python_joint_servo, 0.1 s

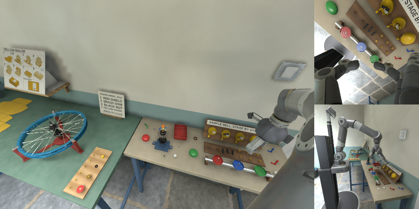R joints 13 7 -16 110 -19 74 1, 459 -210 200, 0 0 -100, 62 -79 0, 36, tips 0 -31 158, 30 121 161, 0 28 160, -30 122 159. Torso joints 653. Base. Camera 24 175 734, 76 17 -62, 22 -98 0
arm.servo_j([0.220, 0.115, -0.283, 1.928, -0.326, 1.300, 0.024])
arm.gripper.move(0.036)
arm.move_thumb(0.000, -0.031, 0.158)
arm.move_index(0.030, 0.121, 0.161)
arm.move_middle(0.000, 0.028, 0.160)
arm.move_ring(-0.030, 0.122, 0.159)
torso.move(0.653)
base.move(0.000, 0.000, 0.000)

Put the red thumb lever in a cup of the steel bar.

arm.servo_j([0.219, 0.117, -0.302, 1.935, -0.320, 1.290, 0.183])
arm.gripper.move(0.037)
arm.move_index(0.030, 0.124, 0.157)
arm.move_middle(0.000, 0.029, 0.161)
arm.move_ring(-0.030, 0.126, 0.155)
